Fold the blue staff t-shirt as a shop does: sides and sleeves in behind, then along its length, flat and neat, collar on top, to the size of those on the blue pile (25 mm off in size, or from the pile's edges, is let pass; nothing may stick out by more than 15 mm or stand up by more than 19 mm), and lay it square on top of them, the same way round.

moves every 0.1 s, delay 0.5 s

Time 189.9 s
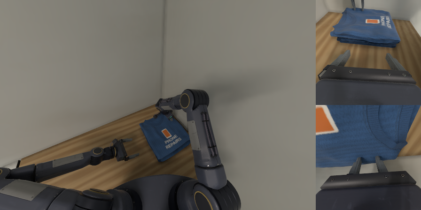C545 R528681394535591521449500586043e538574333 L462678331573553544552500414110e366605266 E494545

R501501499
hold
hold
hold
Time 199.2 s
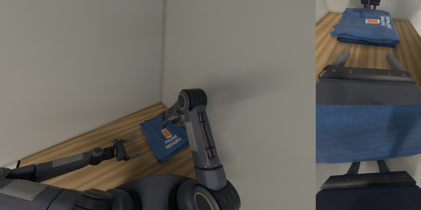C545 R549685385555576533448500586051e535571331 L462678331573553544552500414110e366605266 E494545

R497500497
R498500497
R499499498
R500499499
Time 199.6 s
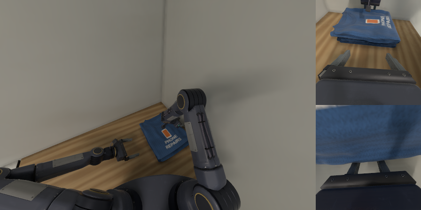C545 R548685384556576533449500586051e534571331 L462678331573553544552500414110e366605266 E494545

hold
hold
hold
hold
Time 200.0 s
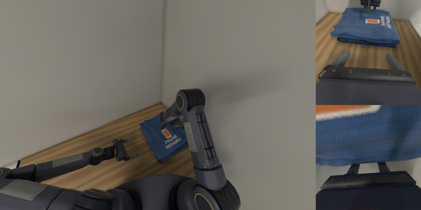C545 R546685383555576533448500586051e533571331 L462678331573553544552500414110e366605266 E494545

R502499500
R503499501
R505498501
R505497501
R504496501
R504495501
R503494501
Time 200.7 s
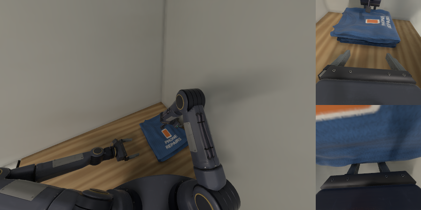C545 R546685383555576533448500586051e533571331 L462678331573553544552500414110e366605266 E494545

R502492500
R501490499
R500489499500500501500
R500487499499500502500
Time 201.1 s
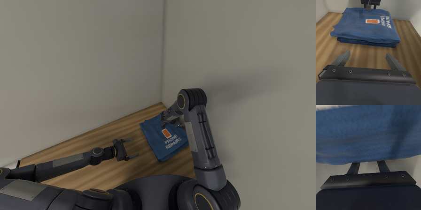C545 R547683384555576533448500586051e534571331 L462678331573553544552500414110e366605266 E494545

R499487499498500503500
R497488497497500505500
R494487496496500507500
R491487495496500507500
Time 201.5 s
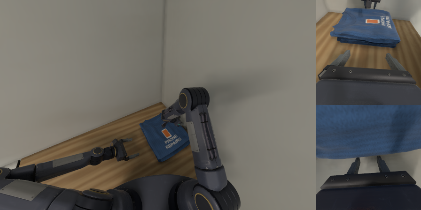C545 R548680384555577533448500586051e535568329 L462678331573553544552500414110e366605266 E494545

R489488495496500507500
R488488495496500507500
R487488494496500506500
R487489494497500505500
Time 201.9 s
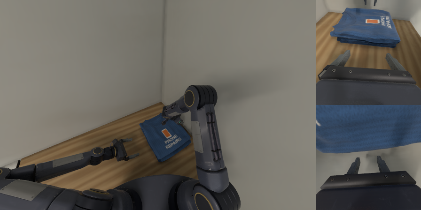C545 R546675384550581530448500586051e540564327 L462678331573553544552500414110e366605266 E494545

R488490495497500505500
R490492495498500504500
R492493495498500503500
R495496497499500502500
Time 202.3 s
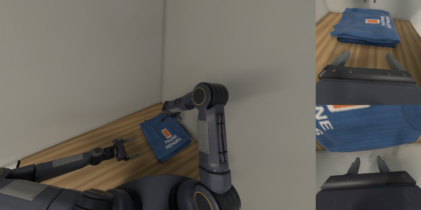C545 R541669382542587525448500586051e546560324 L462678331573553544552500414110e366605266 E494545

R499498499
hold
hold
R505502497
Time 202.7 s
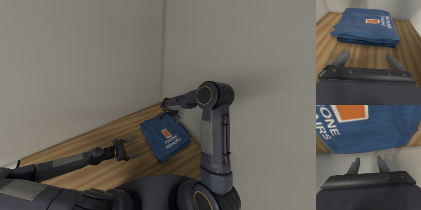C545 R536666380536591522448500586051e548558322 L462678331573553544552500414110e366605266 E494545

R509505494
R512507493
R513507492500500499497
R513508491
R513509491
